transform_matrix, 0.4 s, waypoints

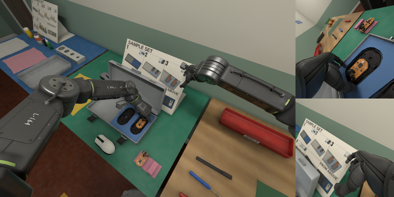R 568 -158 249, 13 36 -93, 94 -35 0, 42, tips 13 2 100, 13 77 100, 5 37 62, -8 34 55, -18 33 50. L 499 17 36, 10 -5 -99, 58 81 2, 36, tips 12 -4 105, 14 -67 106, 6 -38 53, -9 -36 47, -18 -35 42. Base. Head 0 52. Camera 130 -1 682, 61 0 -79, 0 -100 0
right matrix: 0.323 0.937 0.131 0.568 0.867 -0.348 0.356 -0.158 0.379 -0.001 -0.925 0.249; gripper: 0.042; thumb: 0.013 0.002 0.100; index: 0.013 0.077 0.100; middle: 0.005 0.037 0.062; ring: -0.008 0.034 0.055; little: -0.018 0.033 0.050
left matrix: -0.806 0.583 0.102 0.499 0.581 0.812 -0.051 0.017 -0.113 0.018 -0.993 0.036; gripper: 0.036; thumb: 0.012 -0.004 0.105; index: 0.014 -0.067 0.106; middle: 0.006 -0.038 0.053; ring: -0.009 -0.036 0.047; little: -0.018 -0.035 0.042
base: 0.000 0.000 0.000
head: 0.000 0.909

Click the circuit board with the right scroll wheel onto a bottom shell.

right matrix: 0.323 0.937 0.131 0.568 0.867 -0.348 0.356 -0.159 0.379 -0.001 -0.925 0.249; index: 0.013 0.076 0.101; middle: 0.006 0.037 0.061; ring: -0.008 0.034 0.056; little: -0.018 0.033 0.049
left matrix: -0.806 0.583 0.101 0.499 0.581 0.812 -0.051 0.017 -0.112 0.017 -0.994 0.041; gripper: 0.026; thumb: 0.013 -0.012 0.105; index: 0.013 -0.066 0.105; middle: 0.006 -0.037 0.059; ring: -0.009 -0.034 0.051; little: -0.018 -0.033 0.047
head: -0.002 0.909
